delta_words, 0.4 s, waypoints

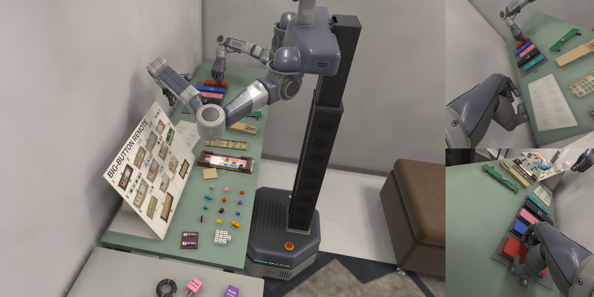R 18 887 1690, 1 100 -3, -19 -3 -98, 18, tips 17 24 107, 17 70 108, 7 43 74, -10 40 66, -21 39 59. L -182 711 1164, 0 100 0, -13 0 -99, 8, tips 17 -31 106, 18 -63 108, 6 -43 74, -10 -41 66, -22 -39 59. Base. Camera 915, 2 63 77, 100 -3 0

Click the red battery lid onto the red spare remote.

R right 1 near 1 tipleft 1 close 5t499502499i500495500m500500500r500500501l500500500 L left 1t500500500i500500499m500500499r499500499l500500500 B500500500
